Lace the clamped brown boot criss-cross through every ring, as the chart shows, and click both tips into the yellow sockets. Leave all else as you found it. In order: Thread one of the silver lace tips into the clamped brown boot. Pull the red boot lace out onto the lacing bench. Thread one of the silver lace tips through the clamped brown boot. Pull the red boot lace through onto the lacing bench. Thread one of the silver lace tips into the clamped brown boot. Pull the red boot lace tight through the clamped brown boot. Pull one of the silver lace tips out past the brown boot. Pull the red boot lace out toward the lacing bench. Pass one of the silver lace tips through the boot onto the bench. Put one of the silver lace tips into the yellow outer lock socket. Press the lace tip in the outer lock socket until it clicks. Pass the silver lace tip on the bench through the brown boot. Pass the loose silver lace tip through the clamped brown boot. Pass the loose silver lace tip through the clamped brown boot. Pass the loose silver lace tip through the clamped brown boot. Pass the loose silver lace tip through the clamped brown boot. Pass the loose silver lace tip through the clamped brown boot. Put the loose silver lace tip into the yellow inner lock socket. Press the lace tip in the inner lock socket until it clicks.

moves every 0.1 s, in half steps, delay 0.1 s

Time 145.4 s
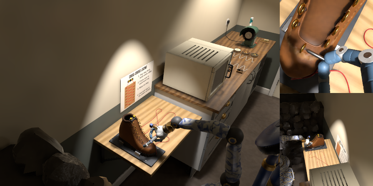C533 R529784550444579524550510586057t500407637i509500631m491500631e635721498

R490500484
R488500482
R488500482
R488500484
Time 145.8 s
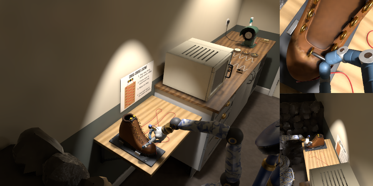C533 R527784547444579524550510586058t500407637i509501631m492502631e634721497

R490500484
hold
hold
hold
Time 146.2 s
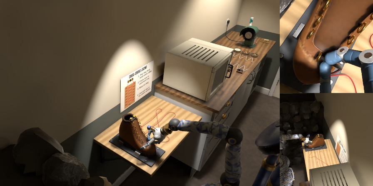C533 R525783544444579524550510586057t500407637i509501631m492503631e634721497

hold
hold
R505500505
R511500512
R515496521
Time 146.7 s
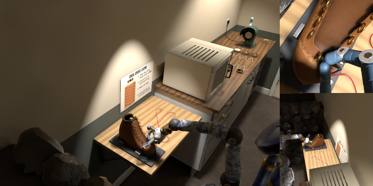C533 R525783544444579524550510586057t500407637i509501631m492502631e634721497

R518492525
R524480531
R527470537500498500500
R529470538503494497500
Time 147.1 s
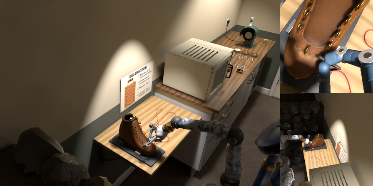C533 R529782549444579524550510586057t500407637i508500631m492501631e635721497

R529476536508486492500
R525488527517474484500
R521500520523462476500
R524512517530448468500
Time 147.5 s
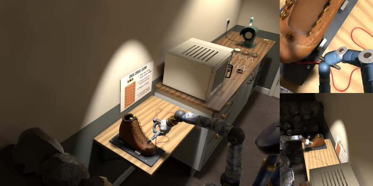C533 R535777557446581523541502591057t500407637i508500631m492501631e637721498

R529516520535436463500
R532518521536428461500
R529518520534426459500
R532520521532422460500
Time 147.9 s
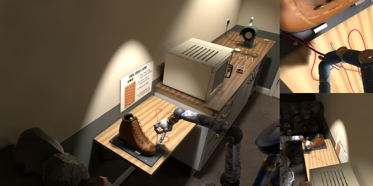C533 R541780560457587522497474596057t500407637i508500631m492501631e634721500

R532520521530420460500
R532520521525420459500
R531520519523420458500
R532518521520418461500
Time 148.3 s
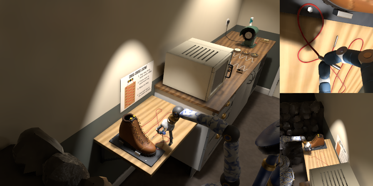C533 R548784565470593521438464570057t500407637i508500631m492501631e631722503

R532518521516416461500
R532518521513416460500
R529520520511414460500
R532520521507414461500
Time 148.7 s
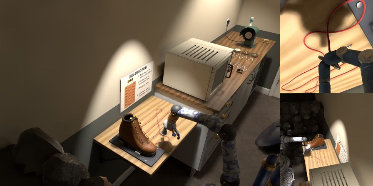C533 R555788569485597520403481517057t500407637i508500631m492501631e628724507

R532520521504414462500
R531520519500416463500
R529520520498418464500
R527518520497428468500
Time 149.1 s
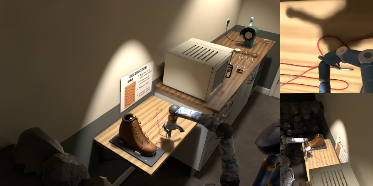C533 R562793574499598519410507456057t500407637i508500631m492501631e625726511

R527518520496440472500
R529520528495456481500
R531526538495470489500
R535530543497484495500
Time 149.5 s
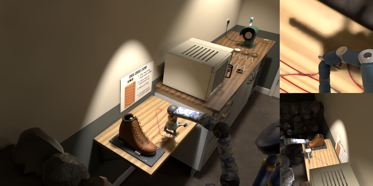C533 R568797578510598518441521422057t500407637i508500631m492501631e623727516

R537532545
R536532547
R533530546502500500500
R527524537
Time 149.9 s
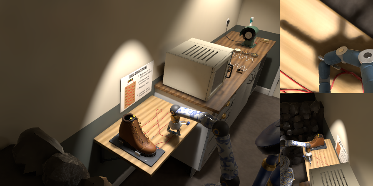C533 R575803588511598517447520418057t500407637i508500631m492501631e624729520

R521516528
R515510521
R512508516
R506504509
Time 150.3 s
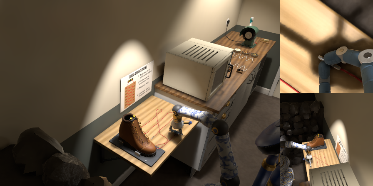C533 R580807594511598518447521418057t500407637i508500631m492501631e624730523

hold
hold
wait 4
R500502500
R500504500
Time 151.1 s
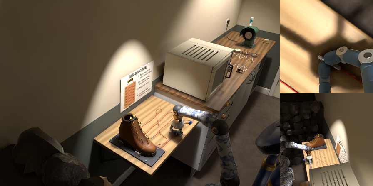C533 R580808596511598518447521418057t500407637i508500631m492501631e624730523

hold
R500502500
R500504500
hold
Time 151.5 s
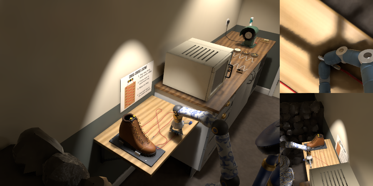C533 R580808596511598518447521418057t500407637i508500631m492501631e624730524

R502504500
hold
R500500500
hold
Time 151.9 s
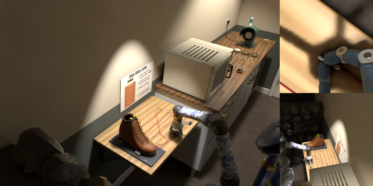C533 R580809596511598518447521418057t500407637i508500630m492500630e624730524

hold
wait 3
Rt500504504i500505502m499504502
Rt500521510
Rt500524509
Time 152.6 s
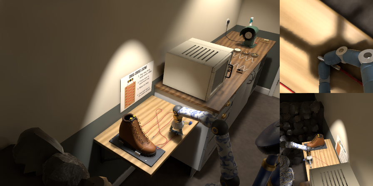C533 R580809596511598518447521418056t500409639i508501631m492501631e624730524

R500500500t500520506m500503502
Rt500511502
Ri500502501m500502501
Rt500502500
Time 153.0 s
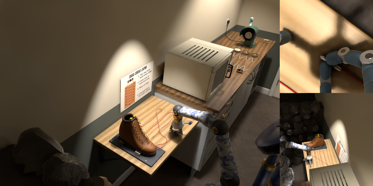C533 R580809596511598518447521418041t500433647i509503632m491503632e624730524

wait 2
Rt500499500
Rt500496501
Rt500492502i497500499m503500499
Rt500495502i496499498m504499498
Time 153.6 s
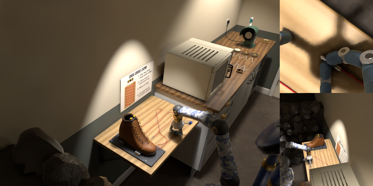C533 R580809596511598518447521418042t500431647i509503632m491503632e624730524

hold
Ri496499498m504499498
hold
hold
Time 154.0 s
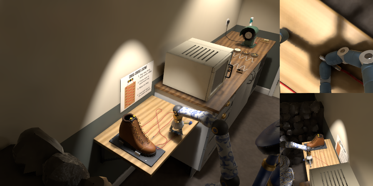C533 R580809596511598518447521418044t500427649i508503631m492503631e624730524

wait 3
Rt500484494
hold
Rt500485494
Rt500487493
Rt500487492
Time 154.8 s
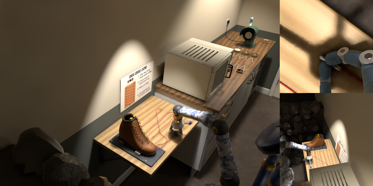C533 R580809596511598518447521418054t500412643i508503631m492503631e624730524

Rt500487492
Rt500488492
Rt500490492
hold
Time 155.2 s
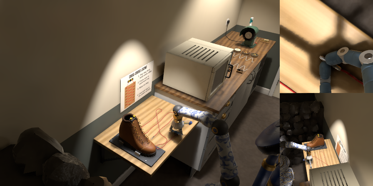C533 R580809596511598518447521418064t500397634i508503631m492503631e624730524

hold
Rt500499499i498500499m502500499
Rt500503503i499500500m501500500
Ri501501500m499501500
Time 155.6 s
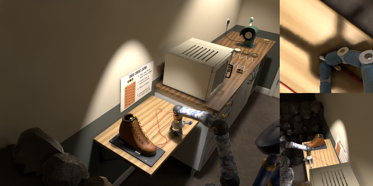C533 R580809596511598518447521418068t500391629i508503631m492503631e624730524

Ri502501500m498501500
Ri503502500m497502500
Ri503502500m497502500
Rt500509507i513509501m487508501
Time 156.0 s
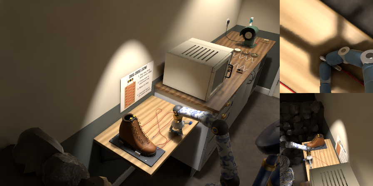C533 R580809596511598518447521418068t500394632i510503631m490504631e624730524

Rt500516511i525516505m474516505
Rt500518512i534522513m464523514
Rt500514508i537524513m464524513
Rt500509505i543527510m459528510
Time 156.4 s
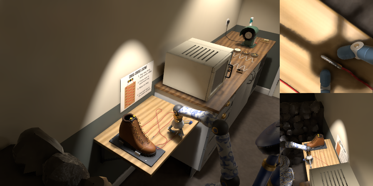C533 R581807596511598518447521418085t500410643i527514635m473514635e624730524

Rt500506502i544528503m457529503
Ri549531497m452532497
Rt500501500i544529493m459528493
Rt500501500i537526492m468524492
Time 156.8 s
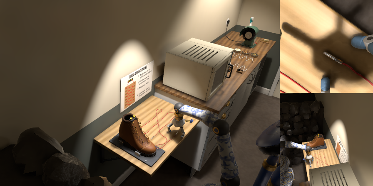C533 R581804596509598518447520418121t500418646i550526644m442531645e625730523

Ri529524492m487512493
Ri523521494m503500501
Ri497503502m515493508
Ri479487508m522489510
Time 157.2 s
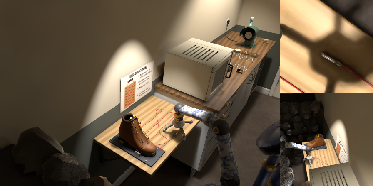C533 R580807596507598517446518418142t500418646i580548637m415550635e625730524

Ri476485509m527486511
Ri483488505m533483512
Rt500502501i483490504m538480512
Rt500503501i481489504m544478511
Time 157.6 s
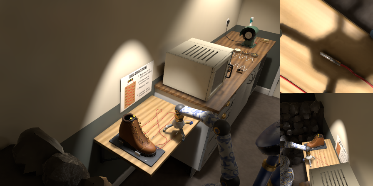C533 R580807595506598518446519418142t500418646i569539643m417547636e626729522

Rt500504500i477488504m549475510
Rt500505500i475487504m553474508
Rt500505500i472487504m555473506
Rt500504500i469486503m557473503
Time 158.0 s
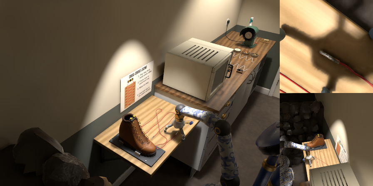C533 R579806595504598519446518418142t500424647i569537644m426541640e627729522

Rt500504500i466485503m557474501
Rt500504500i464485502
Rt500504500i461484501m550480499
Rt500504499i458484500
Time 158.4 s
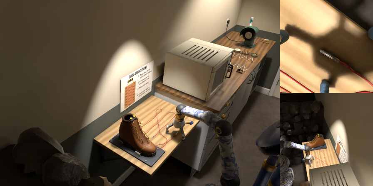C533 R579805595502598520446518418128t500429647i568536644m440530644e627728521

Rt500504500i456483500m542486499
Rt500505500i454482499m538489499
Rt500505500i453482498m534493500
R504528509i452482498m529496501
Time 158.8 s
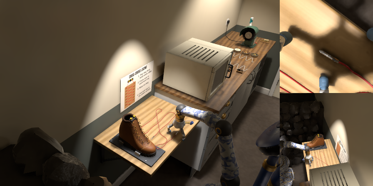C533 R580805594503598521447519418111t500434647i566536644m455520644e627728521

Ri451481498m523500503
Ri451481497m517505504
Ri450480497m510510506
Rm503515507
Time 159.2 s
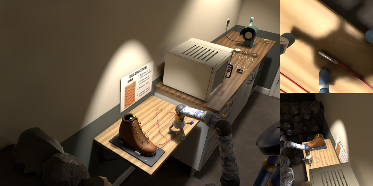C533 R580805594506598520447520418098t500437647i563536645m468513643e627728521

Rm496520507
Rm488525507
Rm481529507
Rt500497501m477530507
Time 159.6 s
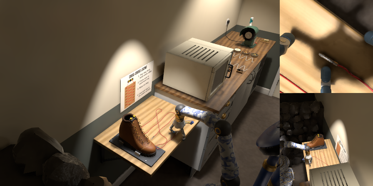C533 R581805594507598520447521418092t500437646i560537646m475515643e627728521

Ri472487501m487516506
Rt500488497
Rt500488497
Rt500488497
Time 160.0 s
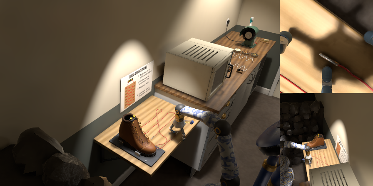C533 R581805594508598519447520418097t500430646i561536646m476515643e626729522

Rt500488496
Rt500488495i482493502m492509505
Rt500488495
Rt500491496
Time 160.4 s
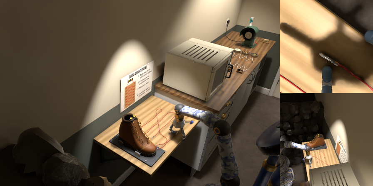C533 R581805594508598519447520417108t500415641i563536645m477515642e626729522

hold
hold
hold
R497514507
R497504507
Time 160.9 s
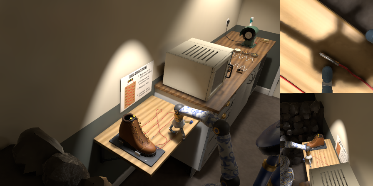C533 R581806595509598518447520417112t500408638i564536645m478515641e625729523

R494488501501502494500
R489476496t500497499
R484474491499502496500i488496501
R485476489499502496500t500497499i491498501
